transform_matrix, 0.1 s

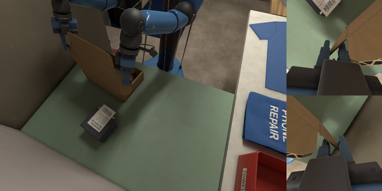R 589 -291 222, 34 -5 -94, 69 -66 29, 24. L 639 48 221, 34 -5 -94, -85 -44 -29, 22. Base. Camera 897 267 702, -41 -23 -88, -44 90 -2
right matrix: 0.638 0.690 0.343 0.589 0.746 -0.665 -0.050 -0.291 0.194 0.288 -0.938 0.222; gripper: 0.024
left matrix: 0.397 -0.852 0.342 0.639 -0.898 -0.438 -0.050 0.048 0.192 -0.287 -0.938 0.221; gripper: 0.022
base: 0.000 0.000 0.000

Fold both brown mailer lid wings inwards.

right matrix: 0.705 0.621 0.341 0.582 0.673 -0.738 -0.046 -0.285 0.223 0.262 -0.939 0.221
left matrix: 0.489 -0.802 0.344 0.630 -0.843 -0.535 -0.050 0.044 0.225 -0.266 -0.938 0.221
